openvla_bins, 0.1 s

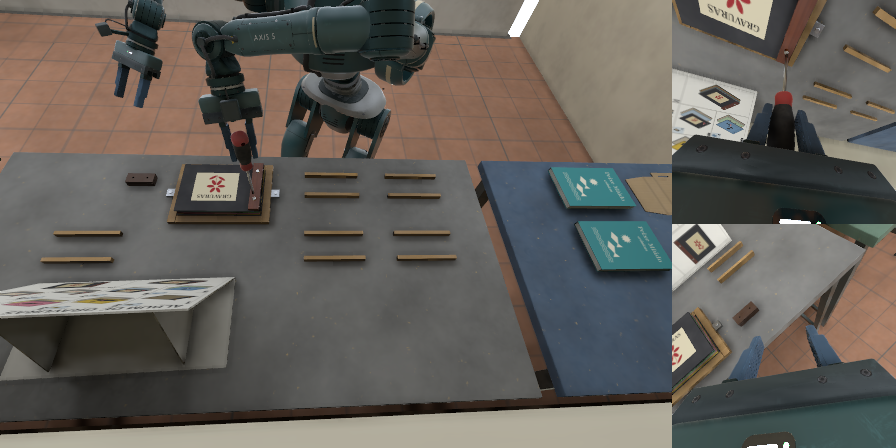R -539 -330 840, -40 87 27, -86 -46 21, 60. L -194 -149 683, 9 85 52, 98 -18 11, 33. Base. Camera 1583, 7 -52 -85

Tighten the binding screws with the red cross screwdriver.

128 128 128 128 128 128 139 128 128 128 128 128 128 1 128 128 128
